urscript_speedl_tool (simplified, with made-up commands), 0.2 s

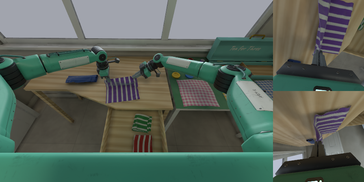R -16 554 558, -79 60 -8, 11 1 -99, 2. L -195 559 529, 6 100 1, 11 0 -99, 2. Base. Head 0 52. Camera 1402, 0 79 61, 100 0 0

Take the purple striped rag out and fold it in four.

right: speedl(in_tool([0.012, 0.064, 0.004, -0.08, 0.00, -0.07]), a=5)
right: rq_move(255)
left: speedl(in_tool([-0.003, 0.079, 0.012, -0.03, 0.00, -0.07]), a=5)
left: rq_move(255)
set_base([0.000, 0.000, 0.00])
set_head([0.00, 0.00])
